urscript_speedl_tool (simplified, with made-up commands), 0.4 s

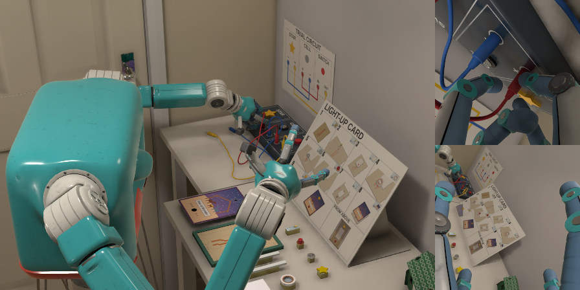R 123 727 1199, 30 11 95, 94 12 -31, 126, tips 0 -73 123, 72 0 123, 0 72 123, -72 0 123. L 125 1092 2083, 69 61 39, -53 79 -30, 0, tips 0 25 123, 16 0 123, 0 17 79, -17 0 124. Base. Camera 1159, -1 50 87, 100 2 0

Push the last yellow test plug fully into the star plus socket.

right: speedl(in_tool([0.000, 0.000, 0.000, 0.00, 0.00, 0.00]), a=5)
right: rq_move(0)
right: set_thumb([0.000, 0.000, 0.000])
right: set_index([0.000, 0.000, 0.000])
right: set_middle([0.000, 0.000, 0.000])
right: set_ring([0.000, 0.000, 0.000])
left: speedl(in_tool([-0.002, -0.013, -0.038, -0.06, 0.01, 0.08]), a=5)
left: rq_move(255)
left: set_thumb([0.000, 0.000, 0.000])
left: set_index([0.000, 0.000, 0.000])
left: set_middle([0.000, 0.000, 0.000])
left: set_ring([0.000, 0.000, 0.000])
set_base([0.000, 0.000, 0.000])
